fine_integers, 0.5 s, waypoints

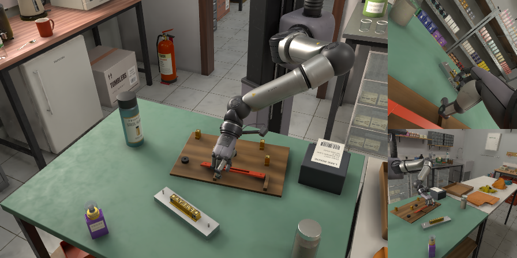R 238 -615 59, 12 -26 -96, 37 -88 29, 29, tips 13 10 93, 13 67 91, 5 37 61, -8 34 54. Base. Camera 752 -1101 749, -64 49 -59, 63 77 -5
23827,-61496,5861,28012,5628,911,2888,1290,1010,9319,1324,6665,9105,540,3652,6108,-819,3390,5406,0,0,0

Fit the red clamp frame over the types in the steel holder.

21616,-55059,4356,26200,7319,1577,3008,1292,1000,9118,1289,6901,9144,540,3652,6208,-820,3386,5604,-5,4,0
